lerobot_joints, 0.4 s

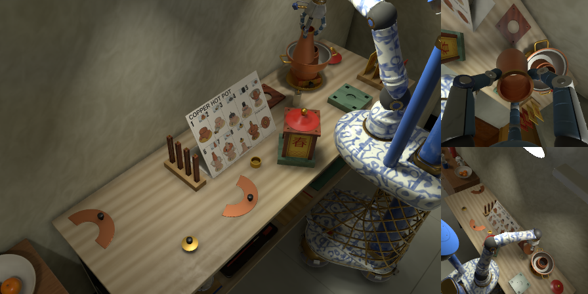R joints -35 20 -57 85 22 78 50, 526 -51 391, 13 4 -99, 29 -96 0, 51, tips 0 -33 146, 28 17 146, -29 18 146. Torso joints 568. Base. Camera -316 1326 1339, 48 -48 -73, -71 -71 0
{"j1.pos": -35.1, "j2.pos": 20.0, "j3.pos": -57.3, "j4.pos": 84.9, "j5.pos": 22.2, "j6.pos": 78.1, "j7.pos": 50.3, "grip.pos": 36, "thumb_x.pos": 0.0, "thumb_y.pos": -33.0, "thumb_z.pos": 146.0, "index_x.pos": 28.5, "index_y.pos": 17.4, "index_z.pos": 146.1, "middle_x.pos": -28.8, "middle_y.pos": 17.6, "middle_z.pos": 146.3, "t1.pos": 568.2, "forward.pos": 0.0, "left.pos": 0.0, "turn_left.pos": 0.0}

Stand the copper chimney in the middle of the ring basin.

{"j1.pos": -17.2, "j2.pos": 30.0, "j3.pos": -54.1, "j4.pos": 73.1, "j5.pos": 29.9, "j6.pos": 82.7, "j7.pos": 42.7, "grip.pos": 25, "thumb_x.pos": 0.0, "thumb_y.pos": -5.8, "thumb_z.pos": 134.5, "index_x.pos": -6.2, "index_y.pos": -0.2, "index_z.pos": 127.1, "middle_x.pos": 5.1, "middle_y.pos": -2.6, "middle_z.pos": 126.6, "t1.pos": 568.2, "forward.pos": 0.1, "left.pos": -0.1, "turn_left.pos": 0.0}
